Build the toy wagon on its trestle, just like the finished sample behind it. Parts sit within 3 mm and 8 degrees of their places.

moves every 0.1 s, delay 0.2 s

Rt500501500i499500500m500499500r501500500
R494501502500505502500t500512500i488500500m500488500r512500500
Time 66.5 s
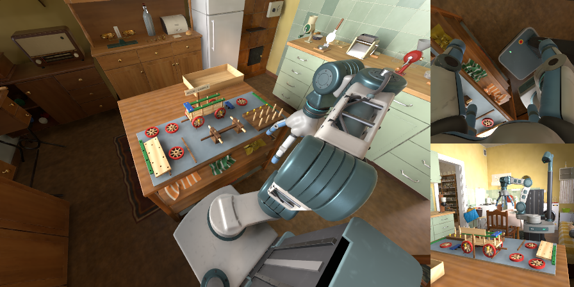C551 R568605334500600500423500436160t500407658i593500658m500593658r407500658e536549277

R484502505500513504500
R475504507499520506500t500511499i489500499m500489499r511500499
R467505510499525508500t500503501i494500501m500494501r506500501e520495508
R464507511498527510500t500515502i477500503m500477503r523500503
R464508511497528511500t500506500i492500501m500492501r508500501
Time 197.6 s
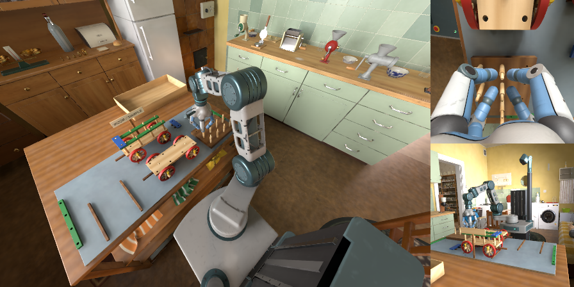C551 R481644399500600500496500600030t500475658i524500657m500524658r475500658e517552342

R500522500501500499500
R500520500
R500515500
R501511500
hold
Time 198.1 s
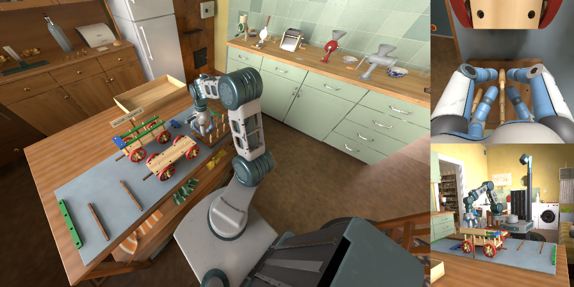C551 R481654399501600501495500600030t500475658i524500657m500524658r475500658e515554345

hold
R499500500
Rt500512500i488500500m500488500r513500500
hold
R500500500t500509500i491500500m500491500r509500500
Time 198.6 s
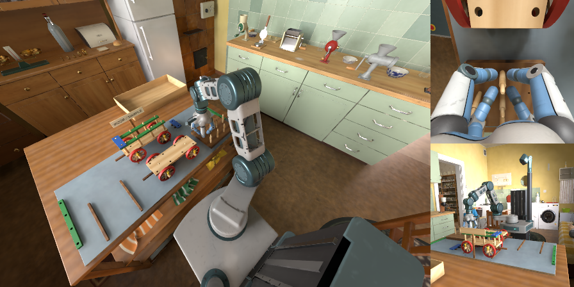C551 R481655399501600501495499600025t500478658i523500658m500522658r477500658e514554345

Rt500505498i493500497m500492497r508500497
Rt500509494i486500492m500485491r515500491
Rt500513492i480500488m500479487r520500487
Rr519500488
Rt500513493i480500488m500479488r520500488
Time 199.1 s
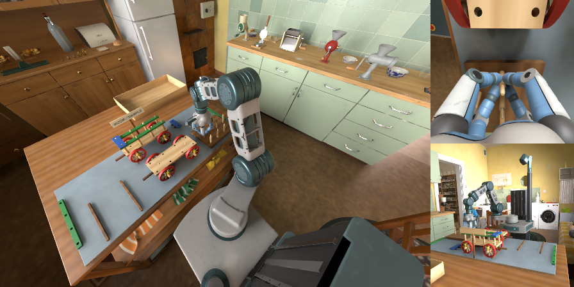C551 R481655399501600501495499600007t500487656i513500657m500513657r487500657e514554345

Rm500479487
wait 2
R500481500
R499463499
R494457494
R487461488
R476463480
R468466471
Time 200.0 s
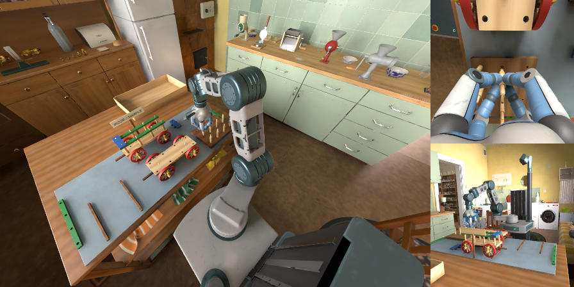C551 R479641397500600501495499600007t500487656i513500657m500513657r487500657e516550339

R461473465
R457482462
R455489461
R455494460
R455498460
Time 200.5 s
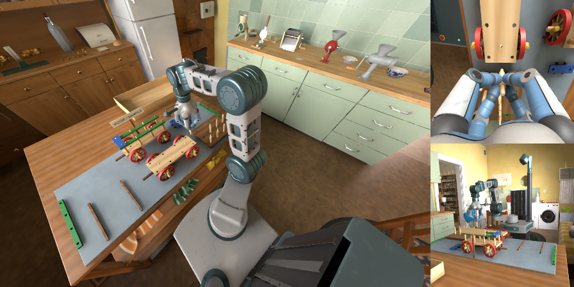C551 R460627381501600501496499600007t500487656i513500657m500513657r487500657e512548332

R455500460
R454503460e476504500
R455506460
R456510461
R457512463
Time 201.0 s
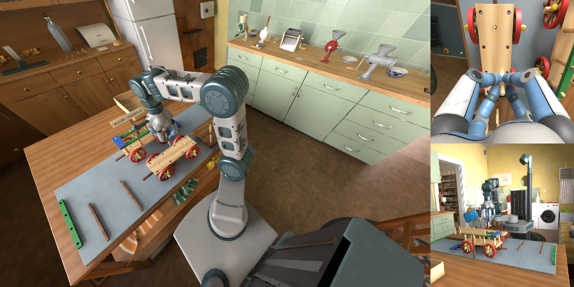C551 R437627360501600501496499600007t500487656i513500657m500513657r487500657e499549331

R464514469
R474512476
R485508487
hold
R500500500
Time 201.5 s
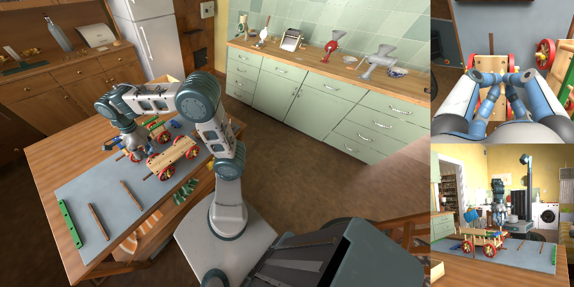C551 R418633344501600501495499600007t500487656i513500657m500513657r487500657e486551329

hold
hold
R500504501501500501500
R501508501502500501500
R501510501502500501500
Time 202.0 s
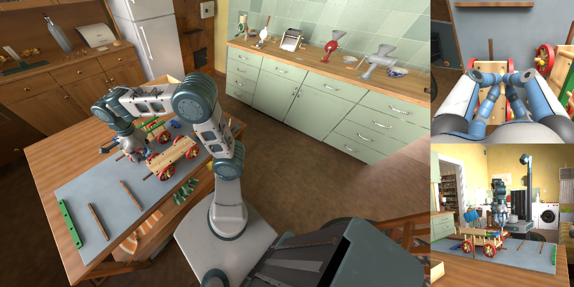C551 R418634343501600501496499600007t500487656i513500657m500513657r487500657e486551329

R500510501i479499487
R501512501
R501513500
R500509500
hold
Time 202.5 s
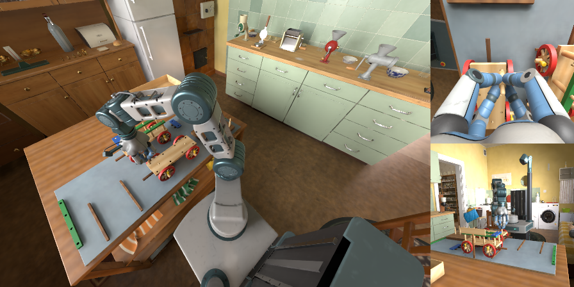C551 R418640344499600503496497600007t500487656i513500656m500513657r487500657e485551329

hold
hold
Rt500506497i489500494m500489494r510500494
Rt500500501i501500500m500499500r501500500
Rt500498500i502500500m500502500r498500500
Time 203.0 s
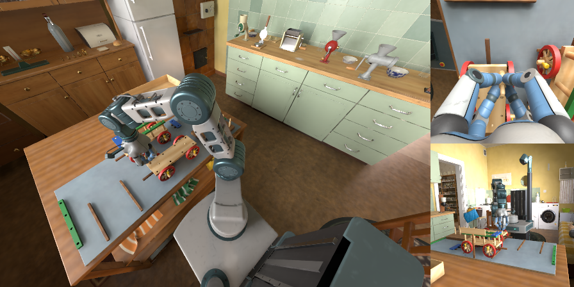C551 R418641344499600503496497600009t500486657i515500657m500514658r486500657e485551329

Rt500496500i504500500m500504500r496500500
Rt500490499i509500499m500510499r490500499
Rt500490500i509500500m500510500r490500500
Rt500494500m500507500r493500500
Rt500498501i503500501
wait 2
